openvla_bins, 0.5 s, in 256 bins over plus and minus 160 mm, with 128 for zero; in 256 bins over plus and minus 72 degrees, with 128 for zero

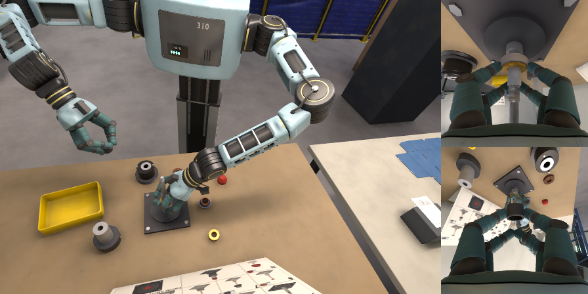R -299 -5 589, 51 74 44, 37 -65 66, 22, tips 18 -18 130, 19 20 131, -19 6 127, -19 -6 127. L -181 162 679, -71 54 45, 14 73 -67, 36, tips 18 26 130, 19 -26 131, -19 -11 127, -19 12 127. Base. Camera 1544, 11 -68 -73

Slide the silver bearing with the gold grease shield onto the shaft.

128 128 128 128 128 128 15 128 128 128 128 128 128 128 128 128 128 128 128 127 133 133 128 128 128 73 128 137 130 128 115 133 128 128 128 128 128 128 128 128 128
